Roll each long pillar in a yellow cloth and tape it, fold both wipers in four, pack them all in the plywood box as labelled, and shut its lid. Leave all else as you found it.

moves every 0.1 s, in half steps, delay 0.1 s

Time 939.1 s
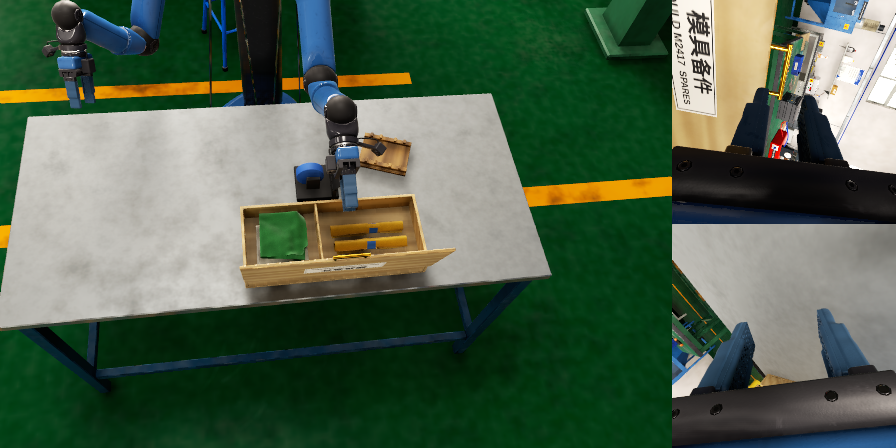C561 R348819516505579439521559578061e374834595 L531778414512531406505405469030e514806534

L552498517500494500500 B499499483
L549498515500494500500 B499499484
L544500515500494500500 B499500486
L539500513500494500500 B499500488
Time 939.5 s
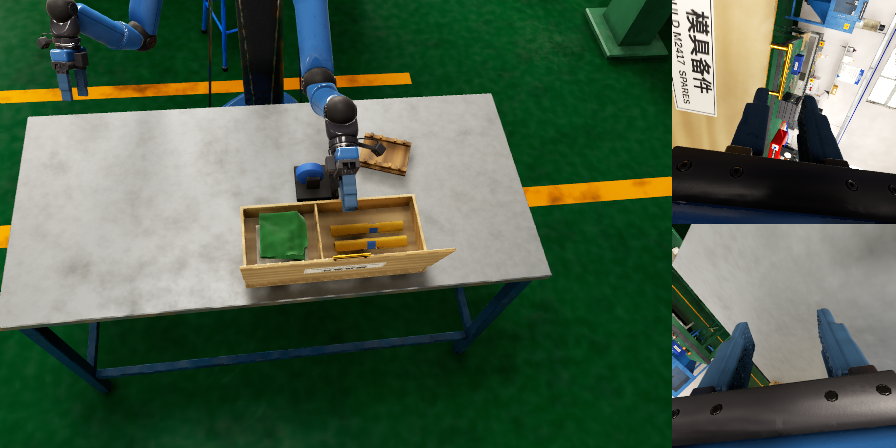C561 R342819522502579439525559577061e372834600 L530777414511531406504405469030e513807532

L535500510 B500499490
L529498507500496500500 B500499491
L521500505 B500500493
R500500500 L515500506 B499500494
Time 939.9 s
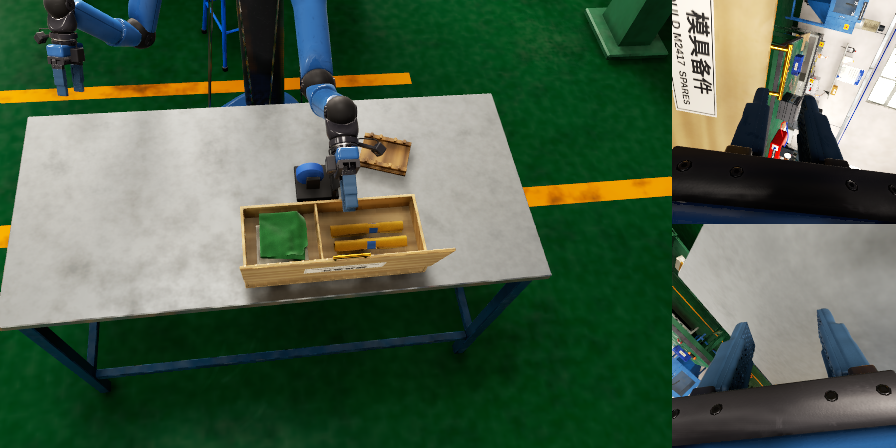C561 R339820525500579439527559576061e371834602 L530778414512531406504405469030e512808532

L512498505500498500500
B500500499
hold
hold
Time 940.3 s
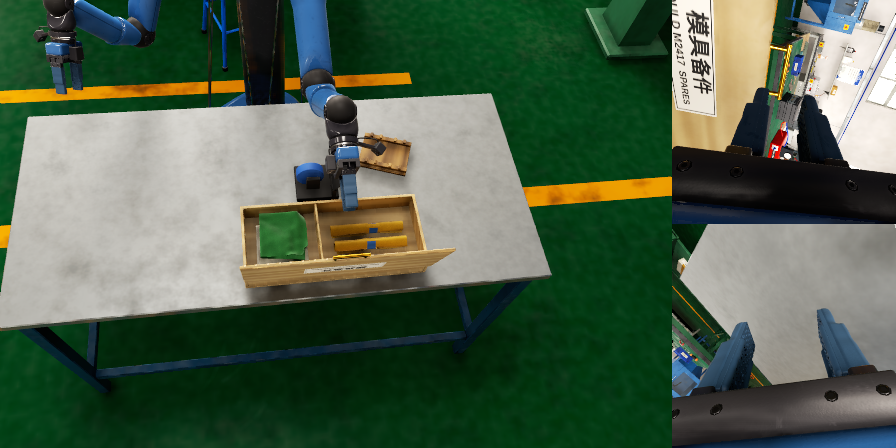C561 R338819526500579439527559576061e371834603 L530777414512531406505405469030e512808532

hold
hold
hold
L501502493
L501506481500500500497
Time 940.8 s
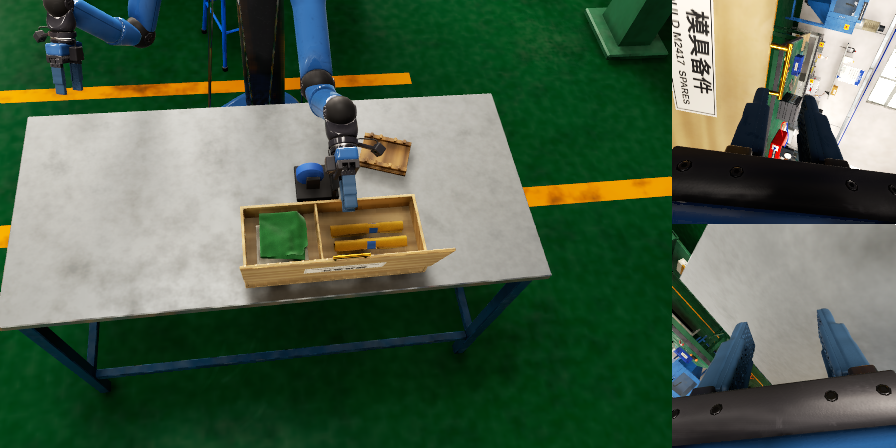C561 R338819526500579439527559576061e371834603 L530778414512531406505405469030e512807531

L500508470
L501510463
L500512459
L501512461499500498496
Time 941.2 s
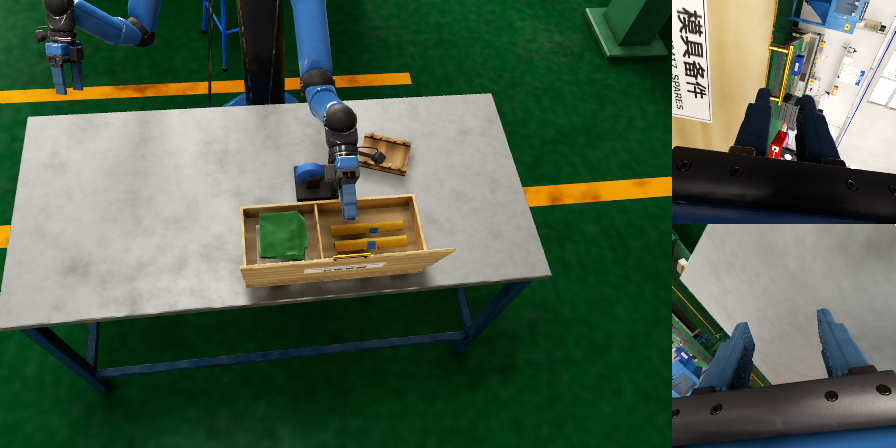C561 R338819526500579439527559576061e371834603 L530780406512531406505405469027e512803528

L500510462
L500510462
L501508468
L500506479500502500500
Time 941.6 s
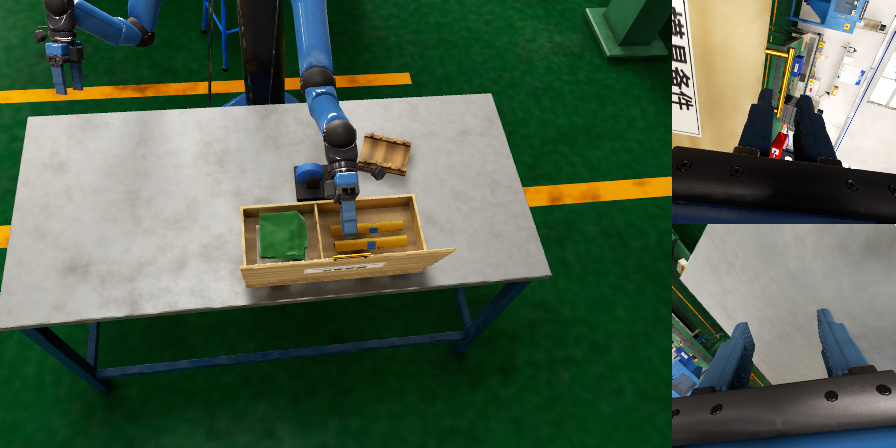C561 R338819526500579439527559576061e371834603 L530782398512531406504405469023e512797524

L500504491
hold
hold
hold
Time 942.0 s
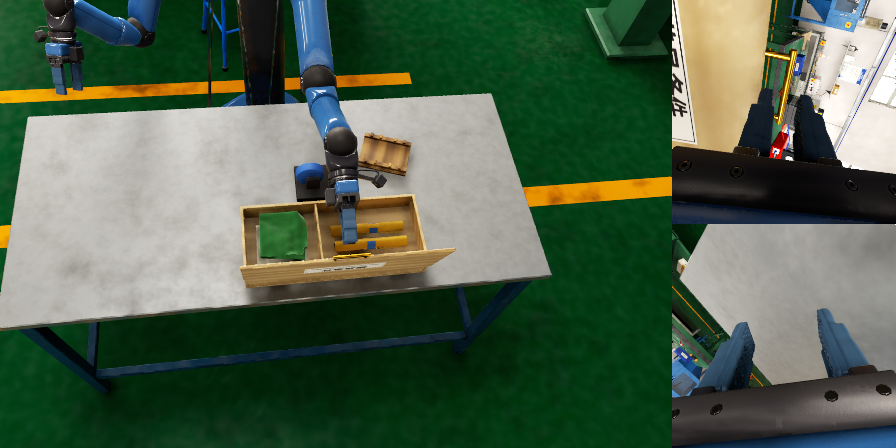C561 R338819526500579439527559576061e371834603 L530783396511531406504405469023e512796524

hold
L500500496
L500502491
L501502490
L501502490
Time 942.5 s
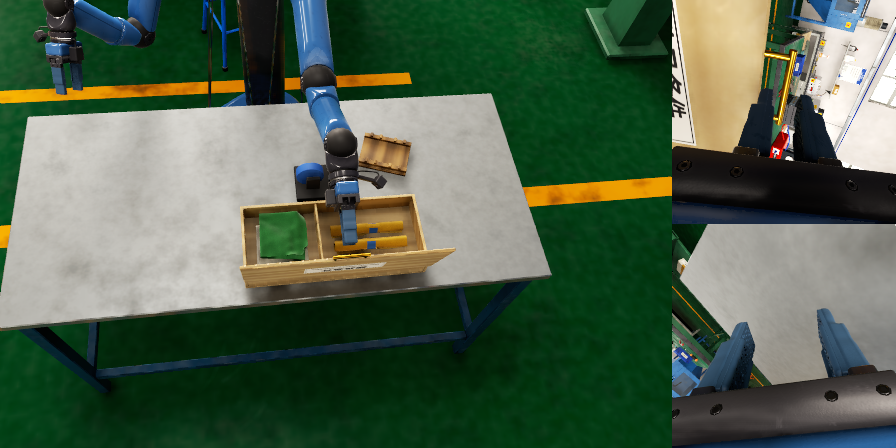C561 R338819526500579439527559576061e371834603 L530783394511531406503405469023e512794523

L501502490
L500502491
L500502491
L501502490
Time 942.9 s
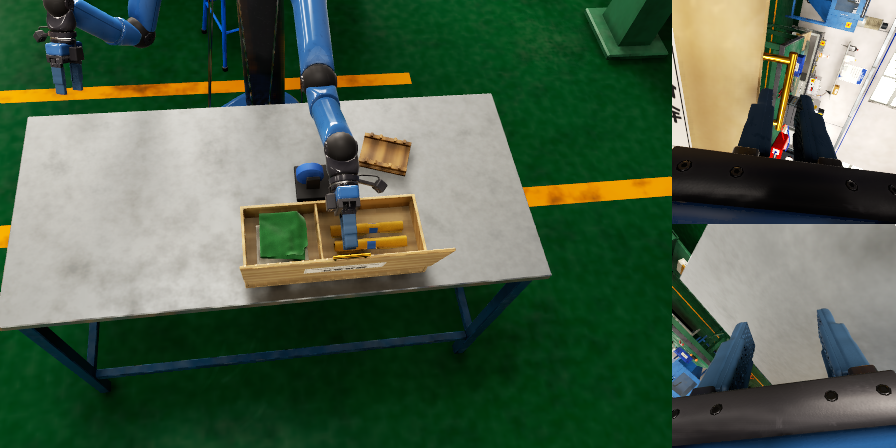C561 R338819526500579439527559576061e371834603 L531784392511531406503405469023e512792522

L501502488
L501502488
L500502491
L500502491
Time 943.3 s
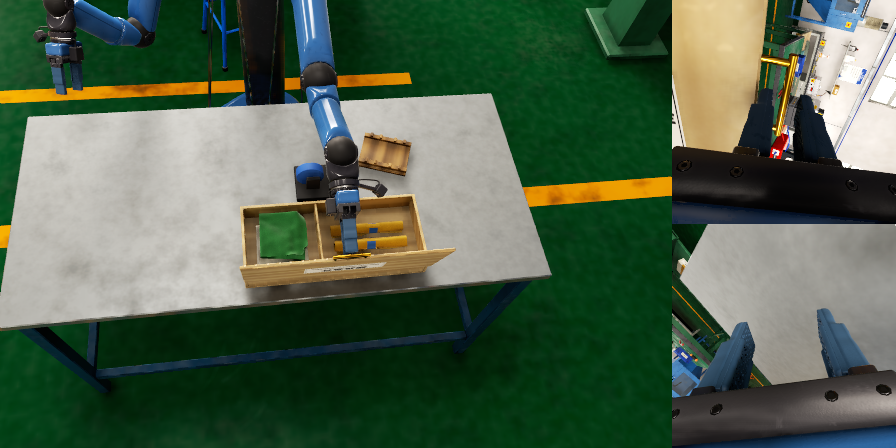C561 R338819526500579439527559576061e371834603 L531785389511531406503405469023e512789521

L501504488
L501502488
L500502491
L500502491
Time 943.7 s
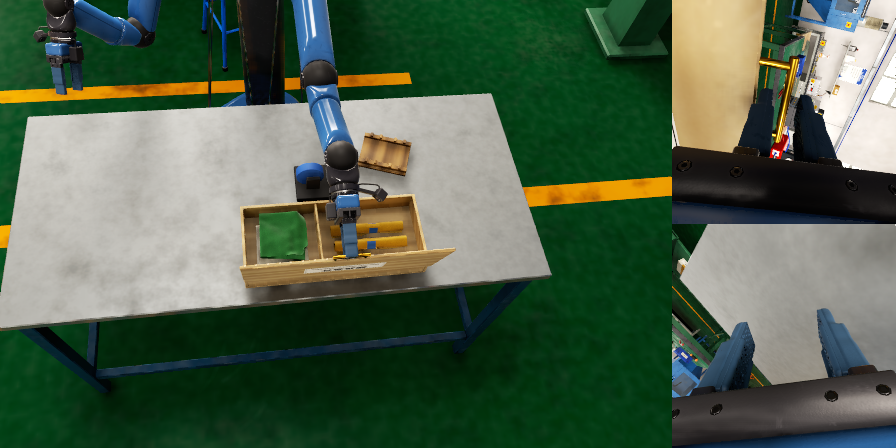C561 R338819526500579439527559576061e371834603 L531786387511531406503405469023e512786519

L501502490
L500500491
L500502496
hold
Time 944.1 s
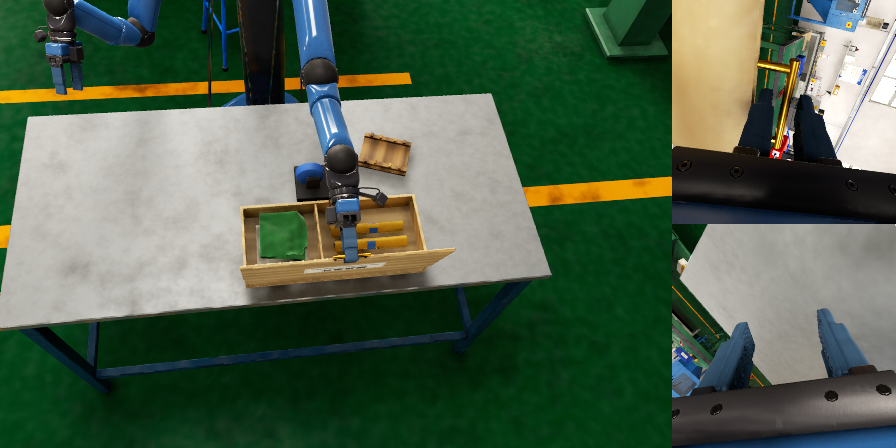C561 R338819526500579439527559576061e371834603 L531786385511531406503405469023e512783518

hold
L500498500500500500496
L501500497
hold
hold
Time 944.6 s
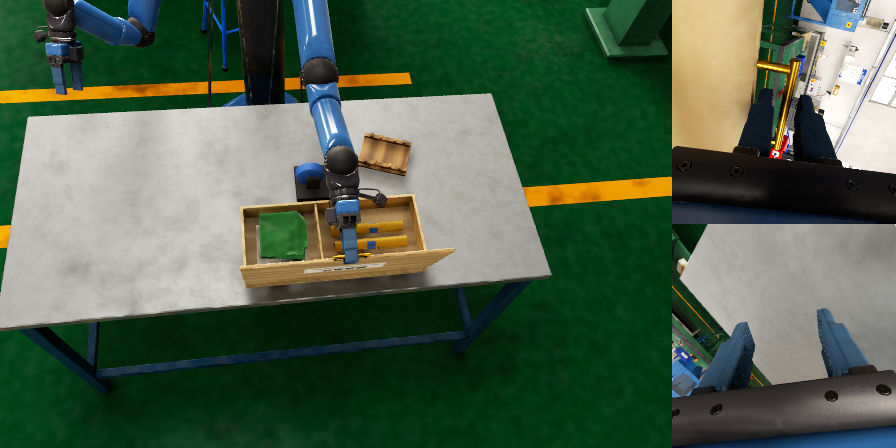C561 R338819526500579439527559576061e371834603 L531786384511531406503405469019e512782518

L500500500500500500496
hold
L500498500500500500496
hold
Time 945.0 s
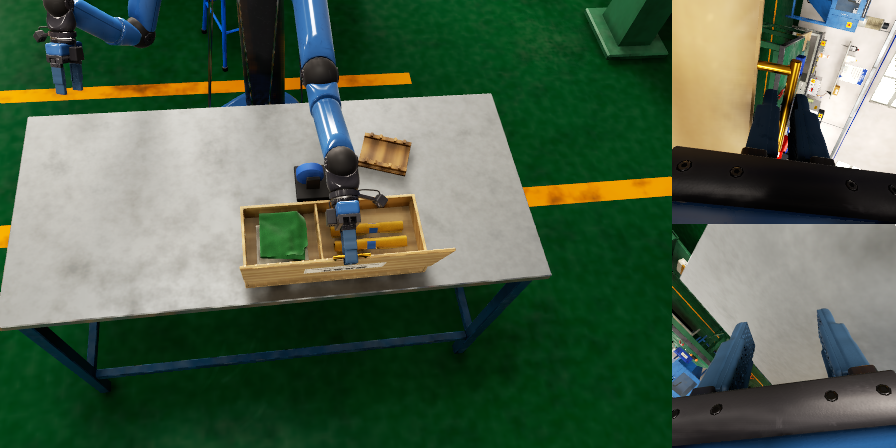C561 R338819526500579439527559576061e371834603 L531787384511531406503405469011e512782518

L501498502500500500497
L501500502
L500498500500500500497
hold
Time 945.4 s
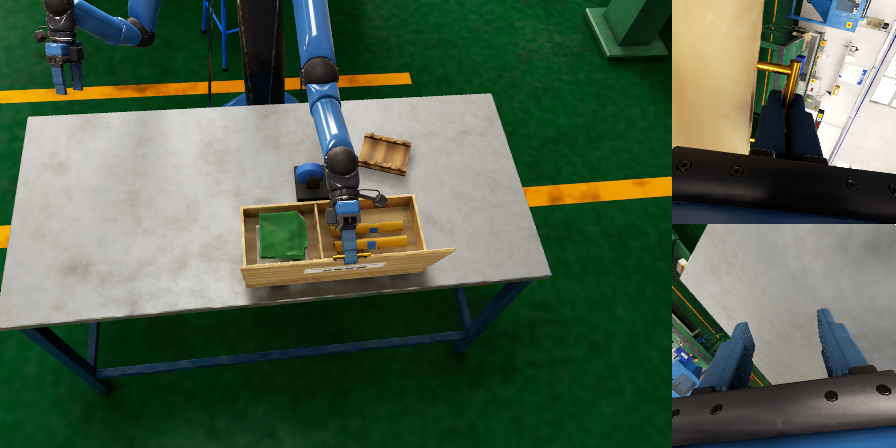C561 R338819526500579439527559576061e371834603 L531787384511531406504405469007e512782518

hold
hold
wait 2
L500496509502500499500
L499494519504500500500
